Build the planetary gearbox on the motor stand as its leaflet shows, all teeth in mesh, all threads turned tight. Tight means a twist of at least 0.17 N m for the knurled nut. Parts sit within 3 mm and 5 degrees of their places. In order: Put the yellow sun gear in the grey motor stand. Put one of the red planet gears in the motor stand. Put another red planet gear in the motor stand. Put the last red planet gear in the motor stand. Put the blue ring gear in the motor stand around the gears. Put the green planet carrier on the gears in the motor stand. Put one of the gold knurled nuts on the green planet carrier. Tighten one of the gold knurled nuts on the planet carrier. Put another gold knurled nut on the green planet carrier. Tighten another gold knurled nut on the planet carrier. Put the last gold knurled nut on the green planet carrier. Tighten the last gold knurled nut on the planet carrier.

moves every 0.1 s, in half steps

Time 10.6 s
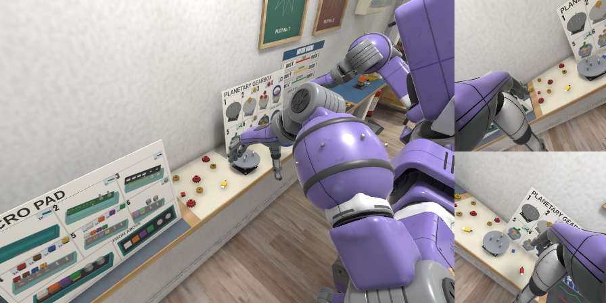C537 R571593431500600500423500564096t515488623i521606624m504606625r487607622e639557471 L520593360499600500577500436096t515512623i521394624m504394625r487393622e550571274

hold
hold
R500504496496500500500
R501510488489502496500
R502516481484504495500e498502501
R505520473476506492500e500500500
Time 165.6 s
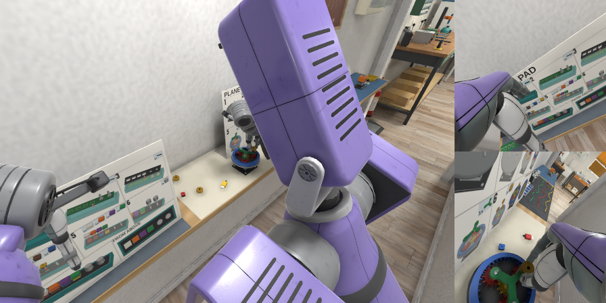C537 R530642444499600499580501560010t516529624i516563625m506545563r490543556e585580427 L431593307499600500576500435096t515512623i521394624m504394625r487393622e460570221

R497500499501586497500
R500500500501544497500
R500500500
hold
hold
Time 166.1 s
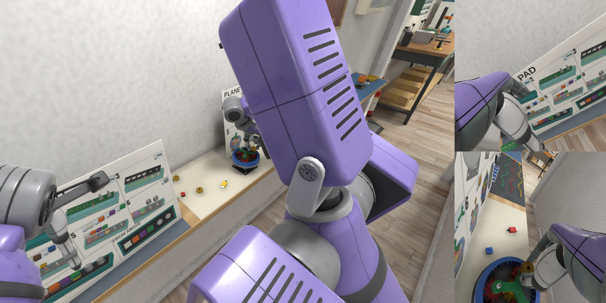C537 R530642443500600500594500535010t516529624i515564625m506545562r490543555e577578428 L431593307499600500576500435096t515512623i521394624m504394625r487393622e460570221

R498500501500494500500t501507498i501493498e501490497
R500500500500486500500t499500500i500499500
R500500500500470500500t500499500i500501500
R500500500500452500500t500498500i500501500
R500500500500426500500t500498500i500502500
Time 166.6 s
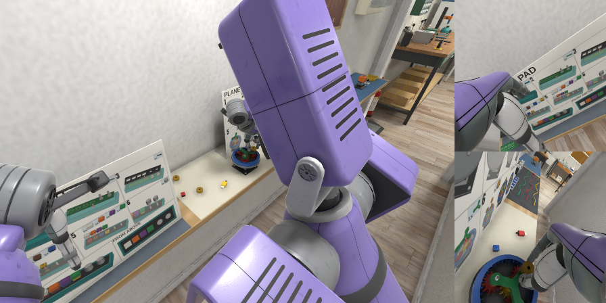C537 R530642444500600500580500560013t516527624i515566626m506545562r490543555e580577428 L431593307500600500576500435096t515512623i521394624m504394625r487393622e460571221

R500500500500400500500t500497500i500502500
R500500500501388502500i500503500e594514483
R500500500501384502500i500503500m500499502r500499502
R501502497498386501500t499499500m500499506r500499505
R502502499498386501500m500500507r500499505
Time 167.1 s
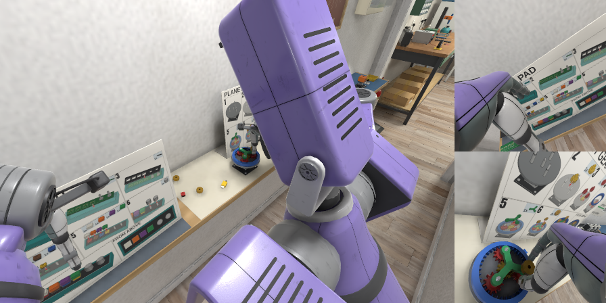C537 R530642443501600499489501599017t516524624i515570626m506544566r490542559e605583422 L431593307500600500576500435096t515512623i521394624m504394625r487393622e460571221

R501498502501390502500m500500506r500499505
R501498502501394502500m500500502r500499505
R503500501499398503500m500500502r500499505
R501500502499404503500m500500502
R501500502499410503500r500499502
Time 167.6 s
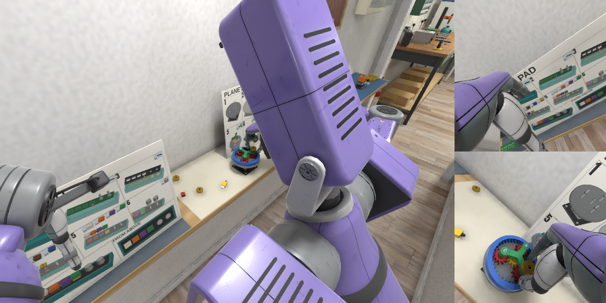C537 R530642443501600500413501549018t515524624i515570626m506544571r490541565e622592412 L431593307500600500576500435096t515512623i521394624m504394625r487393622e460571221

R499500503499410503500m500500502
R499498503499410503500m500500502
R501500502498408501500
R501500502498404501500m500500502
R498500501500396500500
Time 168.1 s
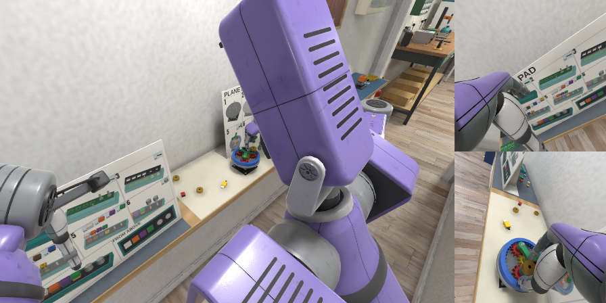C537 R530642444500600500406500466018t515524624i515570626m507544574r490540566e616589416 L431593307499600500576500435096t515512623i521394624m504394625r487393622e460570221

R498500501500390500500e413464545 Le500500500
R498500501500388500500
R498496501500386500500
R499502498499416498500
R500502500499458498500
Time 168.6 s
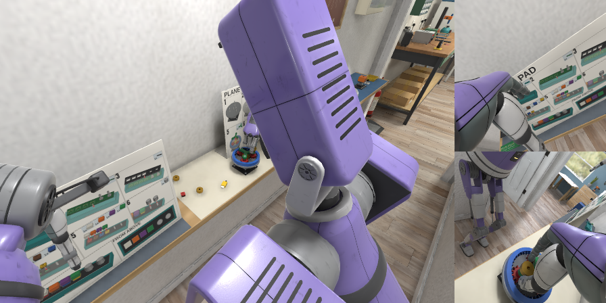C537 R530642443499600499467499406018t515524624i515570626m507544574r490540566e593583426 L431594307500600500576500435096t515512623i521394624m504394625r487393622e460570221

hold
hold
R500500500i500498500
Rt500505500i500494500
Ri500494500
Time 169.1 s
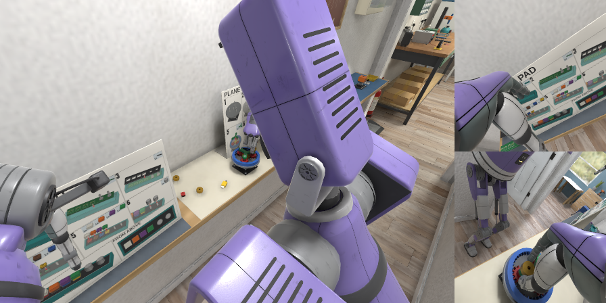C537 R530642443500600499469499405014t516526624i515567626m507544574r490540566e592583426 L431593307500600500576500435096t515512623i521394624m504394625r487393622e460570221

Ri500493500
Rt499501500i500498499
Rt500504499i501493498m500500499r500500499
Rt501510497i502488496m500500497r500500497
Rt501514496i502484495
Rm500500497r500500497
R500500500502528499500m500500497r500500497e526496494
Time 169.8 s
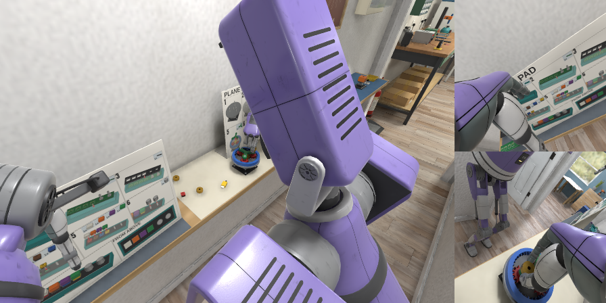C537 R530642443500600499469499405010t516529624i515564625m507544571r490540563e592583426 L431593307500600500576500435096t515512623i521394624m504394625r487393622e460570221

R501500502502572499500m500500497
R501500502500600500500m500500497r500500497
R501500502498608501500m500500497r500501497
R501500502501608502500
R501500502501608502500m500500497r500501497
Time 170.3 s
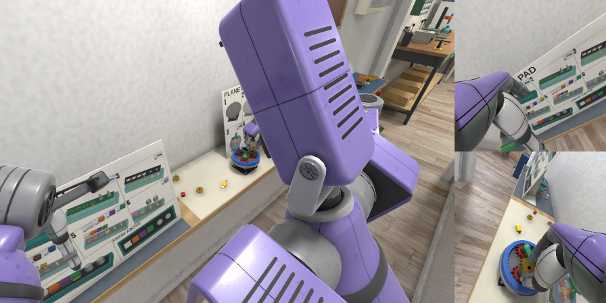C537 R530642443501600500409501459010t514529624i515564625m507544567r490541559e612587419 L431593307500600500576500435096t515512623i521394624m504394625r487393622e460570221

R503498501501602502500
R503500501499598503500t502513497m500500497r500501498e547528464
R500500500501594502500
R502500499500594500500
R502500499500592500500t503513497m500501499r500501499
